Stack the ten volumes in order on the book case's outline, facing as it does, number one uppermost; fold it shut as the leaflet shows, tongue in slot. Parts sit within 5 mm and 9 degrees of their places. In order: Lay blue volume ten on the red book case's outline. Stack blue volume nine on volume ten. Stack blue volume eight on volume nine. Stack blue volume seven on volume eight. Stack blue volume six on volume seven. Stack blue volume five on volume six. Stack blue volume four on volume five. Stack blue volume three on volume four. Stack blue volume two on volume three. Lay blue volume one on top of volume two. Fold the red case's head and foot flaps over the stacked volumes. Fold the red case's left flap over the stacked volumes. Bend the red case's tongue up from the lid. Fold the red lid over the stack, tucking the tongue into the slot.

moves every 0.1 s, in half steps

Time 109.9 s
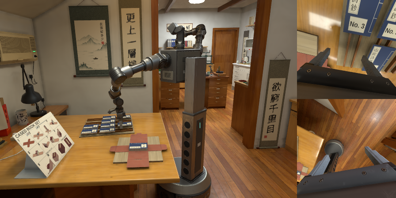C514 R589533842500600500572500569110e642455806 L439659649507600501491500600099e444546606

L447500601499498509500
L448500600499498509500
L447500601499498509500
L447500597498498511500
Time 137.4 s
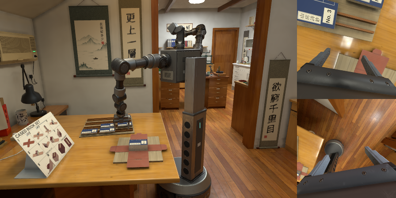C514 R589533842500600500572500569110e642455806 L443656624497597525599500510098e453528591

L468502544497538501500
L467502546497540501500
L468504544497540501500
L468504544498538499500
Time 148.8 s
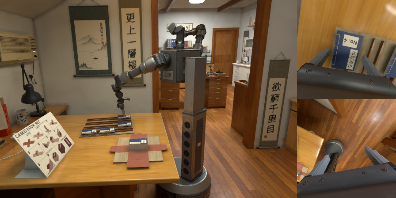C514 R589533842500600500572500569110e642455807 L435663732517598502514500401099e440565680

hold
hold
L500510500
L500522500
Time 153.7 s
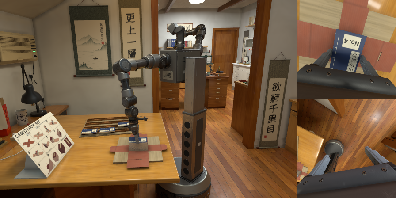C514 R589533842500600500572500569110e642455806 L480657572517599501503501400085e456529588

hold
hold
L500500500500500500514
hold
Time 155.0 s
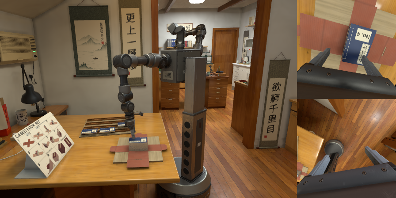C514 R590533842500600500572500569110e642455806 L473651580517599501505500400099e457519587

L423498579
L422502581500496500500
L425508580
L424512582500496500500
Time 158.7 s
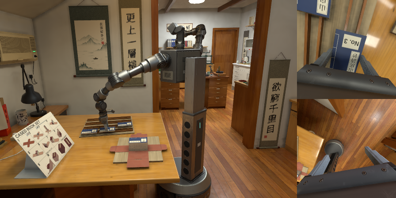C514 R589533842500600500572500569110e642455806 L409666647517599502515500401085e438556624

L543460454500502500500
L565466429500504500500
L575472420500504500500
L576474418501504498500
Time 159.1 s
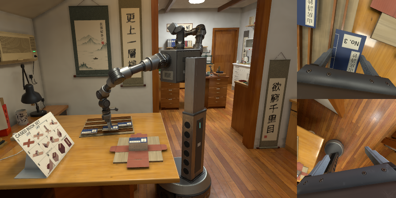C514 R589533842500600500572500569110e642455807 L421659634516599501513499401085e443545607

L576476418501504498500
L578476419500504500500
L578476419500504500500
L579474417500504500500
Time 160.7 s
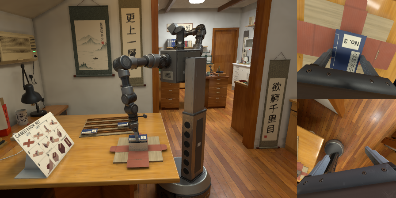C514 R589533842500600500572500569110e642455806 L480653572517599500504500400085e457524587

hold
L500504500
hold
hold
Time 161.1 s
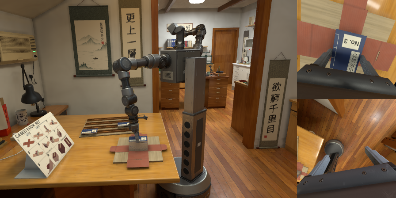C514 R589533842500600500572500569110e642455806 L480655572517599500504500400085e456526588

L500500500500500500514
hold
hold
hold
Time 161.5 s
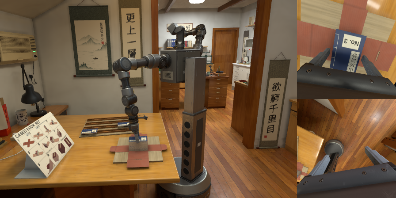C514 R589533842500600500572500569110e642455806 L480655572517599500504500400099e456526588

L499496502
L498480503
L493466507501500503500
L464466525501498506500
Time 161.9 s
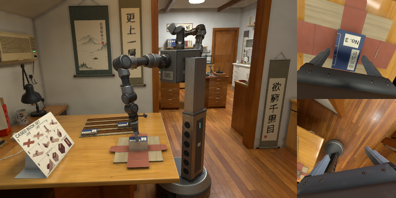C514 R589533842500600500572500569110e642455806 L479651573516599500504500400099e457522587

L433478543500498507500
L412488559499498509500
L406494562500498512500
L403498562499496513500
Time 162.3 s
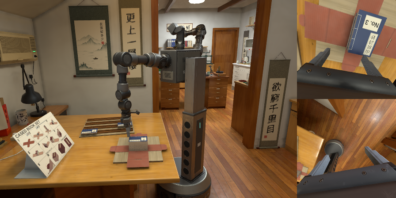C514 R589533842500600500572500569110e642455806 L461648585509600500506500400099e458516587

L404502561499496513500
L406506562499498513500
L406510562500498512500
L405512563500498512500
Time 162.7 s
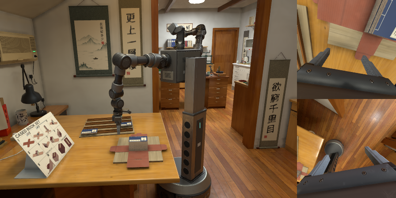C514 R590533842500600500572500569110e642455806 L441649597500600500508500400099e456518588

L406514562499498513500
L404514561499498513500
L406514562499496513500
L405512563499496513500
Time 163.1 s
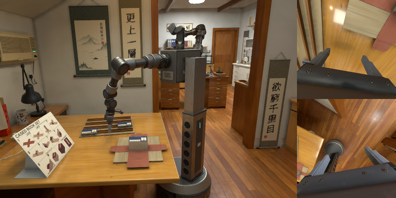C514 R589533842500600500572500569110e642455806 L421652610491600499510500401099e452527592

L406512562499498513500
L405512559497498512500
L407512560497498512500
L406512562499496513500e471550550
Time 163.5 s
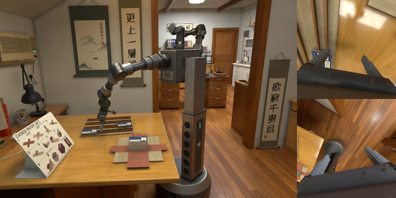C514 R589533842500600500572500569110e642455806 L404654621483599498511500401099e448538599

L405512563499496513500e467548562
L403512562499498513500e469550565
L407512560497498512500
L413514554497498512500
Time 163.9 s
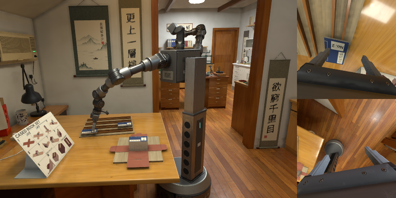C514 R589533842500600500572500569110e642455806 L382657635474597496514500401099e441548612

L421516552498498511500
L445522536499498509500
L470524519
L490518505
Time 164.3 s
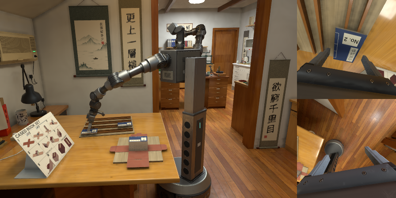C514 R589533842500600500572500569110e642455806 L372661641470595495515500401099e438556625

hold
hold
hold
hold
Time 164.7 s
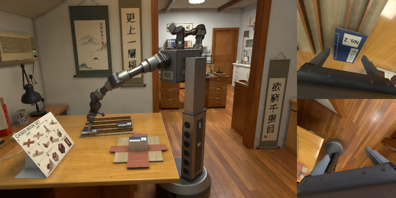C514 R589533842500600500572500569110e642455806 L372662641470595495515500401099e438557626

L500510500
L500522500
L500528500
L498524499
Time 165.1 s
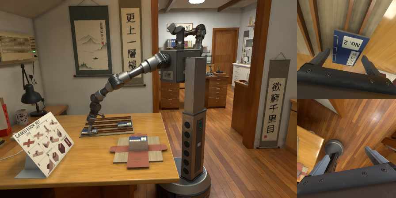C514 R589533842500600500572500569110e642455806 L372666641470595495515500401099e438560628

L501516498
hold
hold
hold
L500498500500500500483
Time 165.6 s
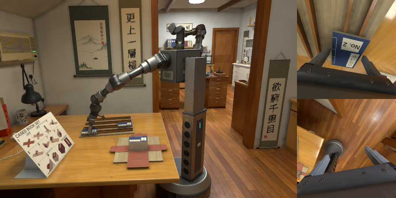C514 R589533842500600500572500569110e642455806 L372668641470595495515500401099e439562629

hold
hold
hold
L501490498
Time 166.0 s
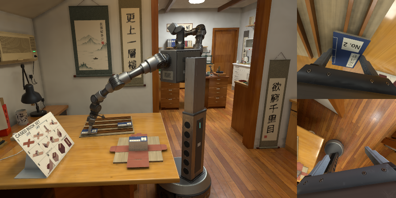C514 R589533842500600500572500569110e642455806 L372668641470595495515500401085e439562629

L502470497
L521458485500502500500
L554462465
L582470447500504500500
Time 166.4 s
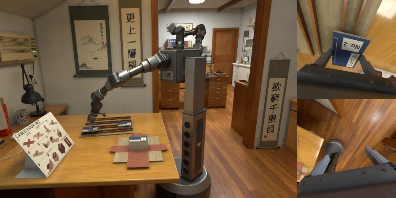C514 R589533842500600500572500569110e642455806 L375662639470595495514500401085e440554619

L593476440
L598478436500504500500
L597480438
L597480438501504498500
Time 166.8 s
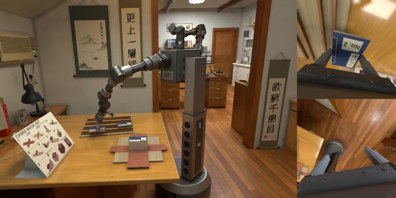C514 R589533842500600500572500569110e642455806 L397656625469595496512499401085e446541601

L596480439
L597480438501504498500
L597480438
L594480438500504500500
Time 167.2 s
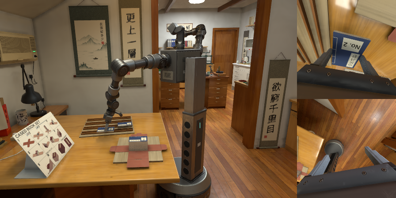C514 R589533842500600500572500569110e642455806 L417652613469595497509500400085e452528592

L593480440
L597480438500504500500
L594480438e516466486
L594480438500504500500e516472486
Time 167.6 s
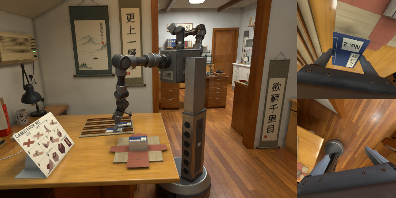C514 R589533842500600500572500569110e642455806 L436648600469595497507499400085e456519589

L595484441
L597490438
L598496436500502500500
L594502438
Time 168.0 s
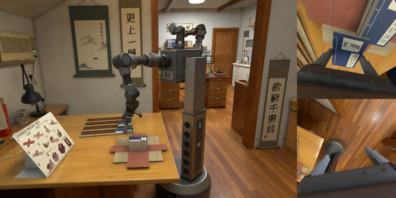C514 R589533842500600500572500569110e642455806 L454646589469595498505499400085e457520587

L594508438502504501500
L591512441
L585514447e520584491
L566520458500500500500
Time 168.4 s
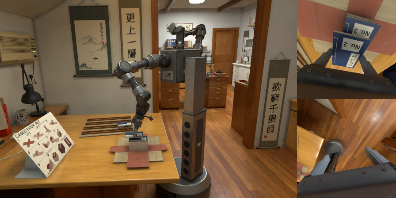C514 R589533842500600500572500569110e642455806 L475648576469595499503500400085e458535587

L539526475
L515524491
L503512499
hold
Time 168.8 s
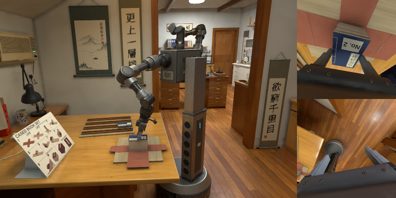C514 R590533842500600500572500569110e642455806 L480652572469595499503500400085e461542586

hold
hold
L500500500500500500514
hold
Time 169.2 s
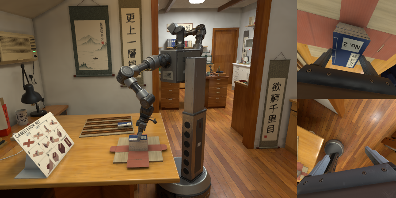C514 R589533842500600500572500569110e642455806 L480652572469595499503500400085e461542586

hold
hold
L500496500
L500482504
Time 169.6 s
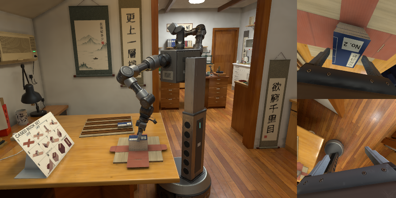C514 R589533842500600500572500569110e642455806 L480652572469595499503500400099e461542586

L497466512
L485468543500500496500
L474480576502498489500
L465490598501496487500
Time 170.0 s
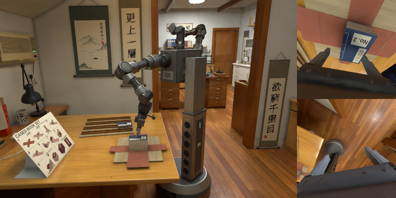C514 R590533842500600500572500569110e642455806 L478647580472596499504500400099e457533587

L464494605501496487500
L464500605501498487500
L465506603502498485500
L465510603501496484500
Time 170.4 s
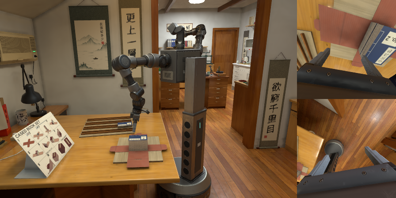C514 R589533842500600500572500569110e642455806 L471646599480598499506500400099e455522589

L465514603501496484500
L465516603499498486500
L465518603501498487500
L466518601501498487500
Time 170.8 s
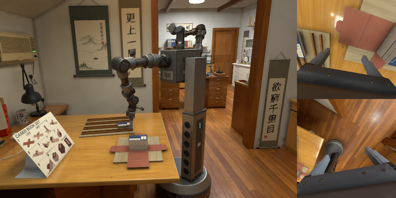C514 R589533842500600500572500569110e642455806 L463649621490599500508500400099e453526591

L466518601501496484500
L466518601501496484500
L466518601499498486500
L465520603499498486500
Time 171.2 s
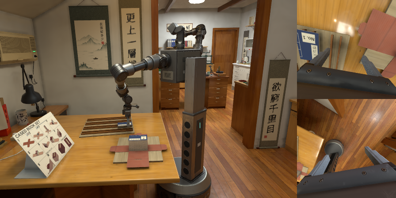C514 R589533842500600500572500569110e642455806 L456653642500600501511501401099e449541598

L465518603501498487500
L466518601501498487500e473564575
L466518601501498487500e473558582
L466518597500496488500e476552584
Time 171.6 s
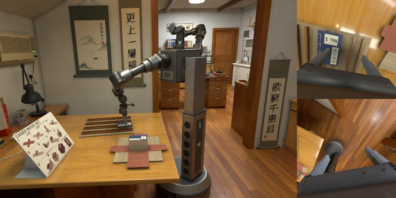C514 R589533842500600500572500569110e642455807 L447657666511599502513501401099e443555613

L471520585500496488500
L479524560
L489528533502500497500
L496520510
